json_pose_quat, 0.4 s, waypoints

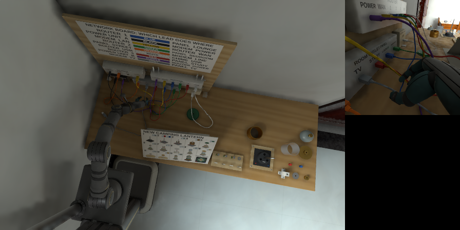R 642 -63 93, 68 -1 -73, -1 -100 1, 14, tips 13 20 104, 13 59 105, 6 36 62. Base. Camera 324 -296 1356, 19 2 -98, 18 -98 1
{"arm": {"position": [0.642, -0.063, 0.093], "rotation": [0.004, 0.931, -0.004, 0.364], "gripper": 0.014, "thumb": [0.013, 0.020, 0.104], "index": [0.013, 0.059, 0.105], "middle": [0.006, 0.036, 0.062]}, "base": [0.000, 0.000, 0.000]}

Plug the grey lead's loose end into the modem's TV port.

{"arm": {"position": [0.623, -0.064, 0.097], "rotation": [0.005, 0.932, -0.006, 0.362], "thumb": [0.013, 0.021, 0.104], "index": [0.013, 0.058, 0.105]}}
